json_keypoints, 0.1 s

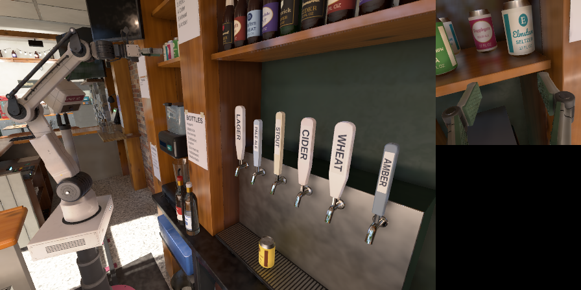R 558 -30 957, 100 9 -1, 9 -100 0, 74. Base. Camera 493 -1209 782, 28 92 -28, 95 -30 -4
{"arm": {"points": [438.7, -41.2, 959.2, 553.7, 16.8, 957.4, 562.6, -76.6, 957.4]}, "base": [0.0, 0.0, 0.000]}

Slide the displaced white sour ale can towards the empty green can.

{"arm": {"points": [452.5, -23.1, 1007.0, 560.5, 47.1, 1006.7, 579.5, -44.7, 1006.7]}}
